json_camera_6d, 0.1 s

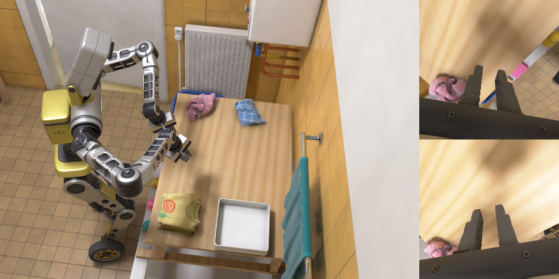R -101 77 1865, 34 42 85, -60 79 -15, 20. L -176 -35 1950, 34 42 84, -91 39 17, 20. Base. Camera 2484, 4 -62 -78
{"right": {"position": [-0.101, 0.077, 1.865], "rotation": [0.729, 0.454, -0.512, -0.597, 0.788, -0.151], "gripper": 0.020}, "left": {"position": [-0.176, -0.035, 1.950], "rotation": [0.255, 0.823, -0.508, -0.906, 0.386, 0.171], "gripper": 0.020}, "base": [0.000, 0.000, 0.000]}

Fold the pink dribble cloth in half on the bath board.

{"right": {"position": [-0.101, 0.077, 1.865], "rotation": [0.729, 0.454, -0.513, -0.596, 0.789, -0.149], "gripper": 0.020}, "left": {"position": [-0.176, -0.035, 1.950], "rotation": [0.255, 0.823, -0.507, -0.906, 0.386, 0.172], "gripper": 0.020}, "base": [0.000, 0.000, 0.092]}
